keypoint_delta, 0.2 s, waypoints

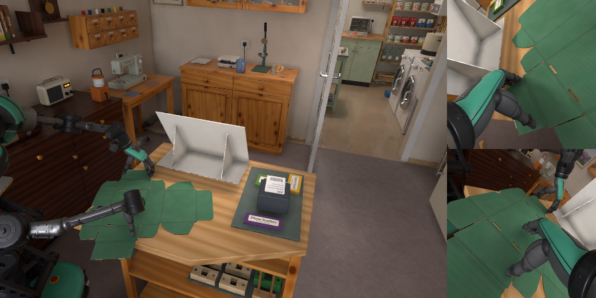R -309 770 806, -4 99 10, -36 -11 93, 96, tips 16 -11 123, 21 106 124, 4 106 125, -13 107 122, -28 104 102. L -361 767 1106, -14 99 -2, -99 -14 -9, 96, tips 15 12 123, 21 -104 125, 4 -107 125, -13 -107 122, -27 -102 104. Base. Camera 791, 2 49 87, 100 -3 0

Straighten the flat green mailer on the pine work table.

R501505499498501503498497503t500504501i500500500m500500500r500500500 L485501496498499494496501504t500500500i500497499m500501501r500501500l500498499 B500500500
